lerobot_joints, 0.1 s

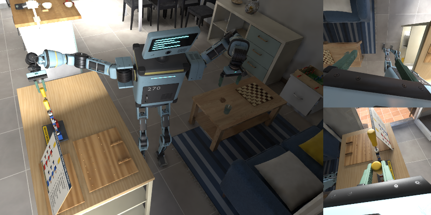R joints 106 130 -71 60 -54 98 -76, 49 -780 374, 71 18 -68, 25 -97 0, 25. L joints 14 132 24 105 137 -97 28, 334 366 513, 0 0 -100, 0 -100 0, 110. Torso joints 488. Base. Camera 1307 -389 1403, -67 23 -71, 25 97 8
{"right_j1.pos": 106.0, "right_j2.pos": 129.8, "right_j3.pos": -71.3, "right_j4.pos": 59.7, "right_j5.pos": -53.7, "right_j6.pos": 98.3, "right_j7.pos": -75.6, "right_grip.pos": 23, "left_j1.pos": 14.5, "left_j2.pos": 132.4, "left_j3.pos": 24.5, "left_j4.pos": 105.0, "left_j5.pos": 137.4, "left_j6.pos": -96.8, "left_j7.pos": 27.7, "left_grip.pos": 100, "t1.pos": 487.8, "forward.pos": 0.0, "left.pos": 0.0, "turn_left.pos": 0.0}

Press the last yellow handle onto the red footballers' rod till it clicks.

{"right_j1.pos": 106.3, "right_j2.pos": 130.1, "right_j3.pos": -71.8, "right_j4.pos": 60.3, "right_j5.pos": -53.7, "right_j6.pos": 98.0, "right_j7.pos": -75.5, "right_grip.pos": 0, "left_j1.pos": 14.4, "left_j2.pos": 132.4, "left_j3.pos": 24.4, "left_j4.pos": 105.0, "left_j5.pos": 137.4, "left_j6.pos": -96.8, "left_j7.pos": 27.7, "left_grip.pos": 100, "t1.pos": 487.8, "forward.pos": 0.0, "left.pos": 0.0, "turn_left.pos": 0.0}
